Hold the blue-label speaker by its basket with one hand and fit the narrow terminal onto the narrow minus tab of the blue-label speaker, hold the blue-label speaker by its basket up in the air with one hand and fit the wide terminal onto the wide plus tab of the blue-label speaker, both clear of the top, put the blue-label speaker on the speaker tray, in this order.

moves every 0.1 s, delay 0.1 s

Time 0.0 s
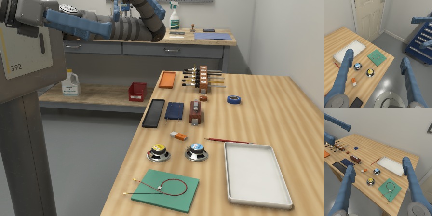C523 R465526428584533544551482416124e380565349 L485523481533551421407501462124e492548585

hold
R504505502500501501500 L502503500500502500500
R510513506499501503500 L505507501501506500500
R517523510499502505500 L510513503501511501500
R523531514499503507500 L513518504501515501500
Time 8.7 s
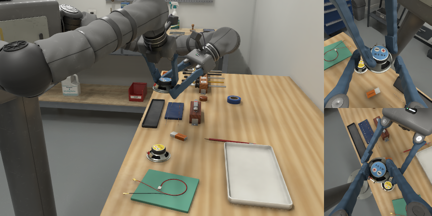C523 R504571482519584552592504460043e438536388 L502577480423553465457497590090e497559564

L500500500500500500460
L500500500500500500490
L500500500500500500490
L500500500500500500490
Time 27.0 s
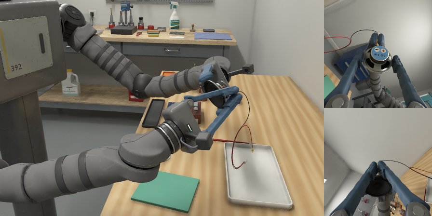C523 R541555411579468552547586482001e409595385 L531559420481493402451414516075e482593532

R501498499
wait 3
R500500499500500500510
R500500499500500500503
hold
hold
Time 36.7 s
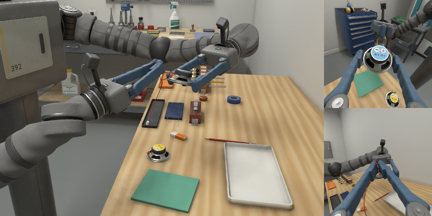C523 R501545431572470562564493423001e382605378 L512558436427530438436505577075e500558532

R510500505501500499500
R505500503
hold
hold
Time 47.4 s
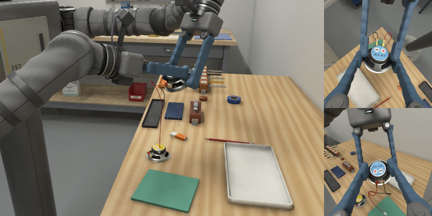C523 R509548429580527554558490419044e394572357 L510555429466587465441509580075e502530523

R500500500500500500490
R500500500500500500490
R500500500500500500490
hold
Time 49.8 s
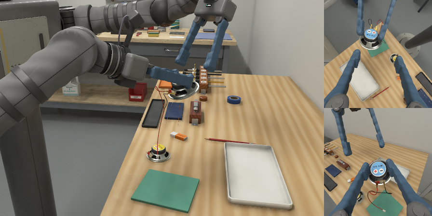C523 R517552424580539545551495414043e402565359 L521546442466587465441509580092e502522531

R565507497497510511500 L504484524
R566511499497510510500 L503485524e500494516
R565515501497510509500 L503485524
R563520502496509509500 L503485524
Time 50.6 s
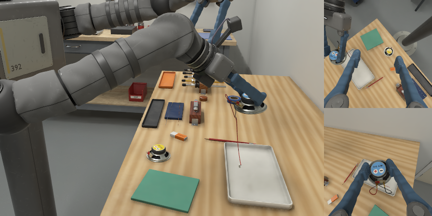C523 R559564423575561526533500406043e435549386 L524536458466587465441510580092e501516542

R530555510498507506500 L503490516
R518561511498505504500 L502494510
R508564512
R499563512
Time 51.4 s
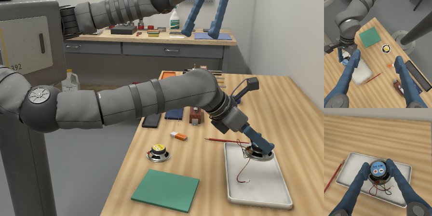C523 R566601430572567519526499403043e438564399 L525532464466587465441509580092e501514545

R495515503
hold
hold
R499500500
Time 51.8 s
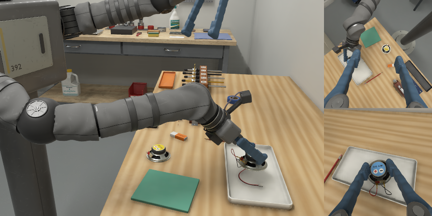C523 R565607431572567519526499403043e437567399 L525532464466587465441509580092e501514545

hold
hold
hold
hold
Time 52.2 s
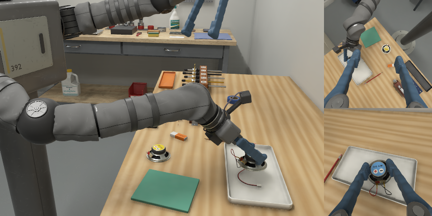C523 R565607431572567519526499403043e437567398 L525532464466587465441509580092e501514545

hold
hold
hold
hold
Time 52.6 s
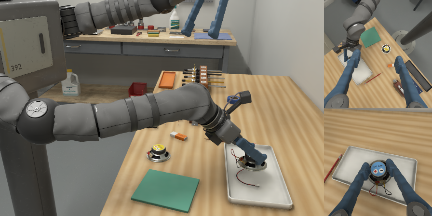C523 R565607431572567519526500403043e437567398 L525532464466587465441509580092e501514545

hold
hold
hold
hold
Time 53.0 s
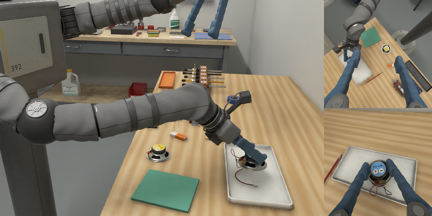C523 R565607431572567519526500403043e437567398 L525532464466587465441509580092e501514545

hold
hold
hold
hold
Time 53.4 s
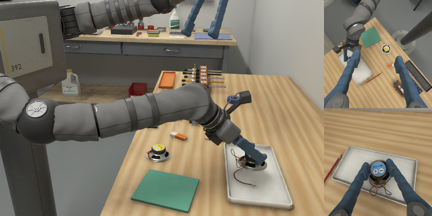C523 R565607431572567519526500403043e437567398 L525532464466587465441509580092e501514545

hold
hold
hold
hold
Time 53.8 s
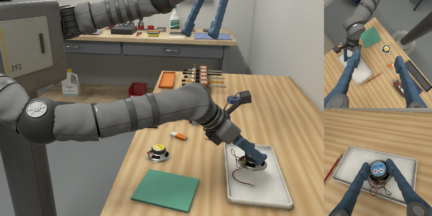C523 R565607431572567519526500403043e437567398 L525532464466587465441509580092e501514545

hold
hold
hold
hold
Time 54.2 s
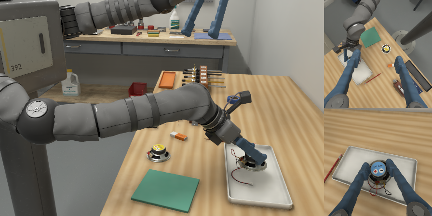C523 R565607431572567519526500403043e437567398 L525532464466587465441509580092e501514545

hold
hold
hold
hold
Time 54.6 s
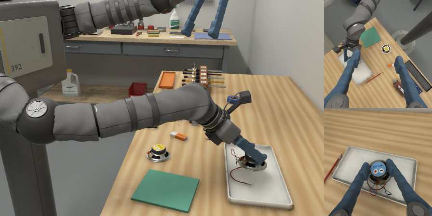C523 R565607431572567519526500403043e437567398 L525532464466587465441509580092e501514545

hold
hold
hold
hold
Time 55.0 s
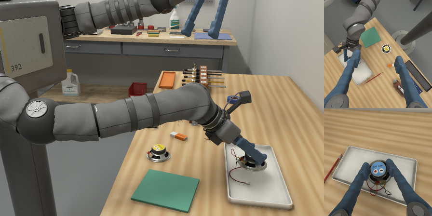C523 R565607431572567519526500403043e437567398 L525532464466587465441509580092e501514545

hold
hold
R508503508500503500500
R516506515500507500500
R521510522500510501500
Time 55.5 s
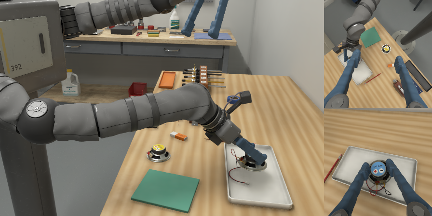C523 R566607432572567518525500403043e438566402 L524532464466587465441509580092e501514545

R522512523500511500500e518486545
R520513520500510500500e516483544
R517513516500508500500e513484540
R511512510500506500500
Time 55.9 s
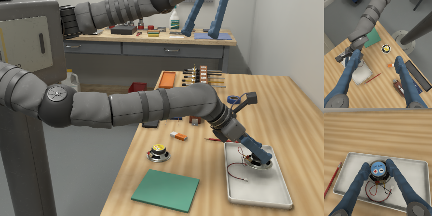C523 R573611440573567510514500401043e444562417 L525532464466587465441509580092e501514545

R506512505
R503509502
R501505501
hold
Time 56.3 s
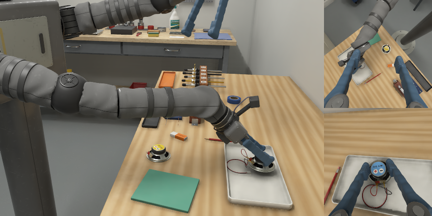C523 R575615441574567507510500400043e446560423 L525532464466587465441509580092e501514545

hold
hold
R502502501500500497500
R505504503501500494500
R504505503
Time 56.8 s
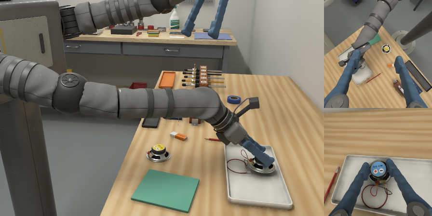C523 R576616442574566507510500400043e445562423 L525532464466587465441509580092e501514545

hold
hold
hold
R501502500499500501500
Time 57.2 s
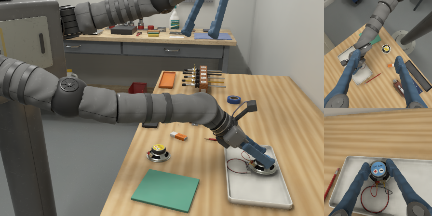C523 R576617442577563508510501400043e445563423 L525532464466587465441509580092e501514545

R500505500499500502500
R500506500499500503500
R499507500500500504500
hold
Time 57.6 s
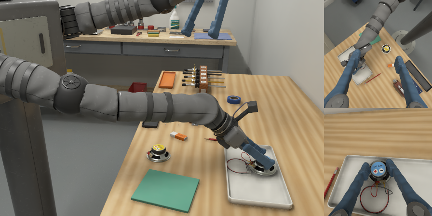C523 R577618442575565507510500400043e446561428 L525532464466587465441509580092e501514545

hold
hold
hold
hold
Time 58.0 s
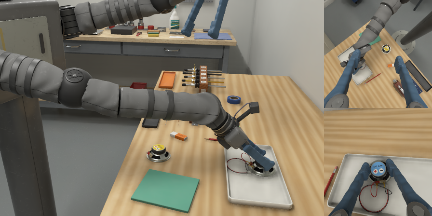C523 R576619442574567507510500401043e446559430 L525532464466587465441509580092e501514545

R499501500500500500519
hold
hold
hold
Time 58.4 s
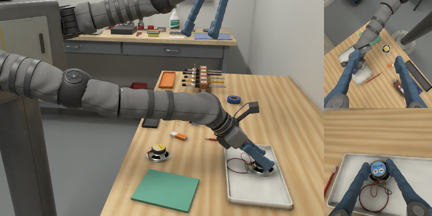C523 R576619442574567507510500400050e446560429 L525532464466587465441509580092e501514545

hold
hold
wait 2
R499494500
R497484499
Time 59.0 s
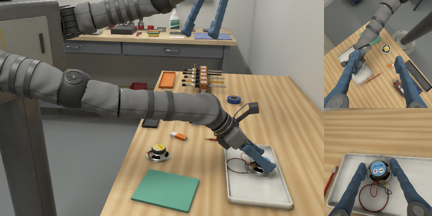C523 R576619443574567507510500401062e446560428 L525532464466587465441509580092e501514545

R492471498
R487460498e495492450
R481453498
R477451498
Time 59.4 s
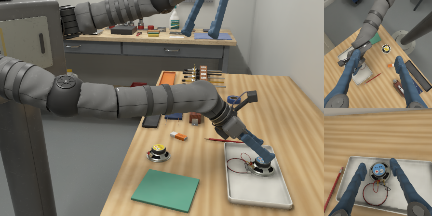C523 R573607442574566507510500400062e444559413 L525532464466587465441509580092e501514545

R477455497
R480462498
R486472498
R492484499
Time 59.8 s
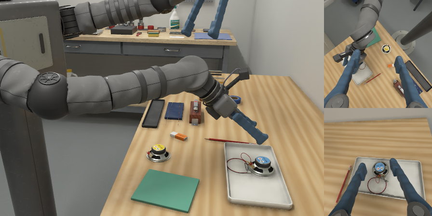C523 R566593441574566507510500400062e442554401 L525532464466587465441509580092e501514545

hold
hold
hold
hold
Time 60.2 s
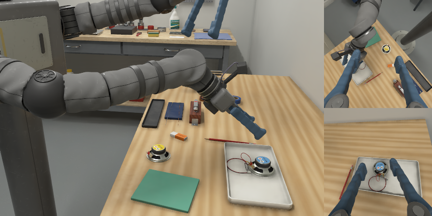C523 R565592441574567507510500400062e442553400 L525532464466587465441509580092e501514545

hold
hold
hold
hold
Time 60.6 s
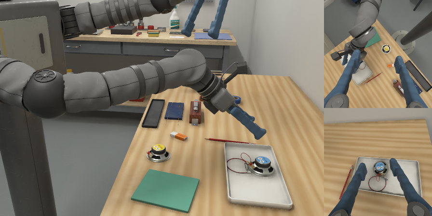C523 R565592441574567507510500400062e442553400 L525532464466587465441509580092e501514545

hold
hold
hold
hold
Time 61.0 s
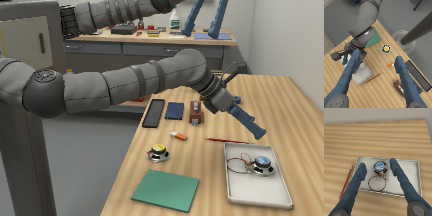C523 R565592441574567507510500400062e442553400 L525532464466587465441509580092e501514545

done
